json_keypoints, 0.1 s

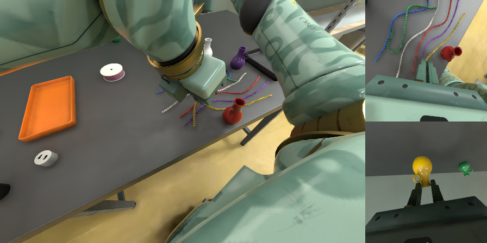R 861 -439 102, 73 29 -62, -34 94 3, 24. L 399 -201 70, 2 -46 -89, -99 -13 5, 4. Camera 269 -45 270, 43 -35 -83, -63 -78 0
{"right": {"points": [772.9, -473.5, 176.4, 868.4, -459.8, 101.6, 853.2, -418.6, 102.8]}, "left": {"points": [397.0, -145.8, 176.7, 387.0, -202.3, 70.6, 410.9, -199.3, 69.5]}}

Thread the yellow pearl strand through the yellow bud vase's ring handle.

{"right": {"points": [762.4, -468.8, 201.6, 852.6, -440.0, 127.2, 846.2, -421.2, 129.4]}, "left": {"points": [430.1, -131.3, 209.9, 426.3, -194.4, 107.3, 445.9, -188.9, 105.3]}}
